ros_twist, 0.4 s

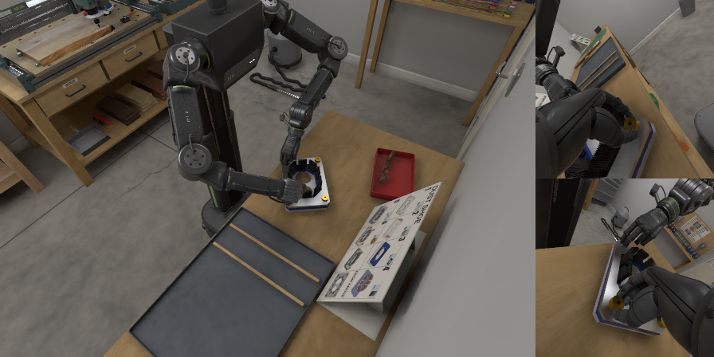R 456 -175 908, 0 0 -100, -35 94 0, 15, tips 12 24 104, 21 53 106, 5 49 105, -8 36 47, -19 35 43. L 335 -29 906, 0 0 -100, -15 99 0, 15, tips 14 -25 105, 21 -54 106, 5 -50 105, -9 -36 47, -18 -35 43. Base. Camera 831 -752 1873, -40 48 -78, 80 59 -5

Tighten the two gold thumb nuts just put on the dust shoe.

right_twist: {linear: {x: 0.005, y: -0.007, z: 0.000}, angular: {x: 0.00, y: -0.01, z: -1.10}}
right_gripper: {position: 0.000}
right_thumb: {thumb_x: 0.000, thumb_y: 0.000, thumb_z: 0.000}
right_index: {index_x: 0.000, index_y: 0.000, index_z: 0.000}
right_middle: {middle_x: 0.000, middle_y: 0.000, middle_z: 0.000}
right_ring: {ring_x: 0.000, ring_y: 0.000, ring_z: 0.000}
right_little: {little_x: 0.000, little_y: 0.000, little_z: 0.000}
left_twist: {linear: {x: -0.001, y: -0.003, z: -0.001}, angular: {x: 0.00, y: 0.00, z: -0.62}}
left_gripper: {position: 0.000}
left_thumb: {thumb_x: 0.000, thumb_y: 0.000, thumb_z: 0.000}
left_index: {index_x: 0.000, index_y: 0.000, index_z: 0.000}
left_middle: {middle_x: 0.000, middle_y: 0.000, middle_z: 0.000}
left_ring: {ring_x: 0.000, ring_y: 0.000, ring_z: 0.000}
left_little: {little_x: 0.000, little_y: 0.000, little_z: 0.000}
cmd_vel: {linear: {x: 0.000, y: 0.000}, angular: {z: 0.000}}
